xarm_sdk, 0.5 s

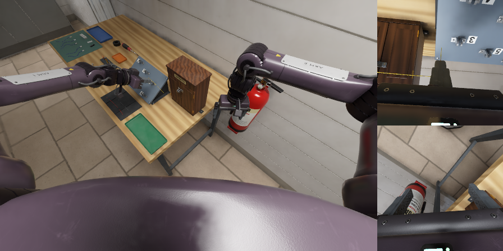R 487 -154 138, 0 0 -100, 0 100 0, 110. L 676 256 158, 59 -52 -62, 66 75 0, 0. Base. Camera 123 6 664, 50 3 -87, 6 -100 0
right.set_servo_cartesian([486.7, -154.3, 138.1, -179.9, -0.1, -180.0])
right.set_gripper_position(850)
left.set_servo_cartesian([676.0, 256.3, 158.4, 179.9, 51.7, 138.5])
left.set_gripper_position(0)
base.move(0.0, 0.0, 0.0)

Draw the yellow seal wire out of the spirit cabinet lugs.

right.set_servo_cartesian([487.4, -154.4, 137.8, -180.0, 0.0, -180.0])
left.set_servo_cartesian([598.8, 284.1, 147.7, 180.0, 30.3, 138.2])
left.set_gripper_position(2)
base.move(0.1, -0.3, 0.0)
